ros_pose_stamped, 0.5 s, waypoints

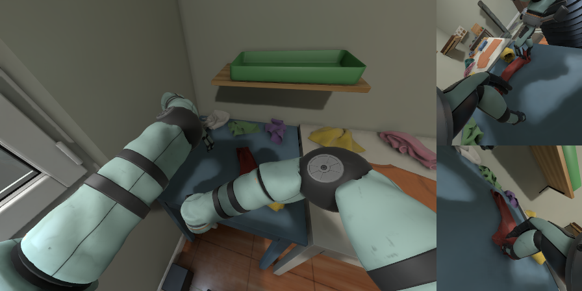R 474 90 753, 26 -14 -96, 85 -44 29, 0, tips 12 37 102, 16 48 104, 3 47 104. L 609 250 843, 0 0 -100, 15 99 0, 52, tips 13 -7 105, 18 -72 106, 3 -72 105. Base. Head 17 29. Camera 218 28 1258, 68 26 -68, 29 -96 -8
right_pose: {position: {x: 0.4743, y: 0.0901, z: 0.7525}, orientation: {x: 0.844, y: 0.516, z: 0.075, w: 0.127}}
right_gripper: {position: 0.0000}
right_thumb: {thumb_x: 0.0124, thumb_y: 0.0368, thumb_z: 0.1020}
right_index: {index_x: 0.0161, index_y: 0.0482, index_z: 0.1045}
right_middle: {middle_x: 0.0031, middle_y: 0.0473, middle_z: 0.1037}
left_pose: {position: {x: 0.6092, y: 0.2496, z: 0.8426}, orientation: {x: -0.074, y: -0.997, z: 0.001, w: 0.002}}
left_gripper: {position: 0.0522}
left_thumb: {thumb_x: 0.0126, thumb_y: -0.0069, thumb_z: 0.1046}
left_index: {index_x: 0.0179, index_y: -0.0715, index_z: 0.1056}
left_middle: {middle_x: 0.0035, middle_y: -0.0720, middle_z: 0.1053}
base: {forward: 0.0000, left: 0.0000, turn_left: 0.000}
head: {pan: 0.300, tilt: 0.500}

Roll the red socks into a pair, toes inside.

right_pose: {position: {x: 0.4742, y: 0.0925, z: 0.7547}, orientation: {x: 0.846, y: 0.517, z: 0.065, w: 0.111}}
right_thumb: {thumb_x: 0.0167, thumb_y: 0.0601, thumb_z: 0.0890}
right_index: {index_x: 0.0164, index_y: 0.0291, index_z: 0.0955}
right_middle: {middle_x: 0.0037, middle_y: 0.0399, middle_z: 0.1000}
left_pose: {position: {x: 0.6097, y: 0.2504, z: 0.8420}, orientation: {x: -0.068, y: -0.998, z: -0.001, w: 0.003}}
left_gripper: {position: 0.0526}
left_thumb: {thumb_x: 0.0126, thumb_y: -0.0066, thumb_z: 0.1046}
left_index: {index_x: 0.0179, index_y: -0.0713, index_z: 0.1055}
left_middle: {middle_x: 0.0035, middle_y: -0.0716, middle_z: 0.1053}
base: {forward: 0.0002, left: 0.0006, turn_left: 0.001}
head: {pan: 0.288, tilt: 0.501}
